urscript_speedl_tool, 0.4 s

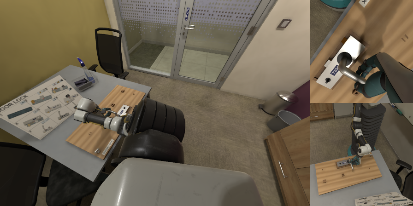R -356 688 474, 28 57 77, -23 82 -52, 14, tips 15 31 124, 24 60 126, 6 61 125, -10 43 56, -22 41 51. Base. Head -83 51. Camera 796, 0 78 63, 100 0 0

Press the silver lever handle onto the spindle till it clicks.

speedl(in_tool([0.000, 0.000, 0.000, 0.00, 0.00, 0.00]), a=5)
rq_move(192)
set_thumb([-0.004, -0.033, 0.006])
set_index([0.002, 0.021, 0.002])
set_middle([0.001, 0.025, 0.005])
set_ring([0.000, 0.000, 0.000])
set_little([0.000, 0.000, 0.000])
set_base([0.000, 0.000, 0.000])
set_head([0.00, 0.00])
